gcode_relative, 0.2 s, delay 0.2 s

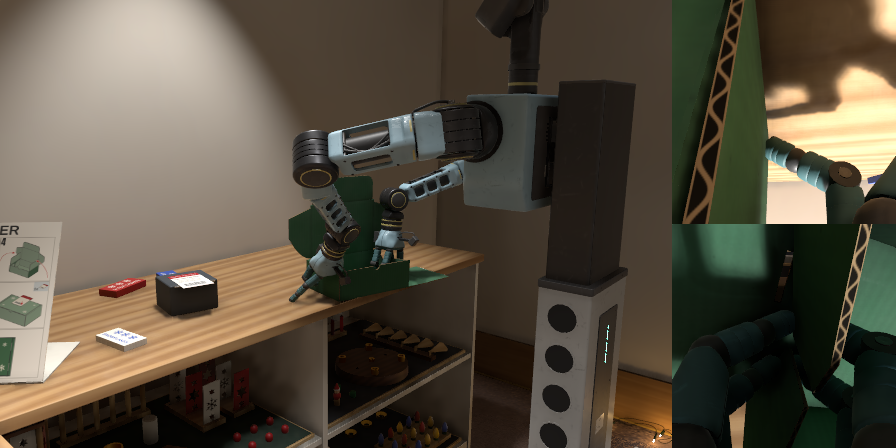R 466 -91 776, 0 12 -99, -5 99 12, 0, tips 18 1 127, 19 15 130, -19 8 127, -19 -9 127. L 529 134 772, 52 -10 -85, 20 98 0, 112, tips 18 85 120, 19 -96 112, -19 -29 134, -19 -7 119. Base. Camera -526 1220 1230, 66 -73 -18, -74 -67 0

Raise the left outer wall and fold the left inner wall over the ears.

T1 M100 (thumb) -0.1 -5.0 2.0
T1 M100 (index) 0.0 7.3 2.0
T1 M100 (middle) 0.0 6.3 2.0
T1 M100 (ring) 0.0 -5.0 1.0
T2 G91 G1 X0.1 Y-0.9 Z6.7
T2 M100 (index) 0.0 -1.0 0.0
T2 M100 (middle) 0.0 -6.2 0.1
T2 M100 (ring) 0.0 5.1 1.1
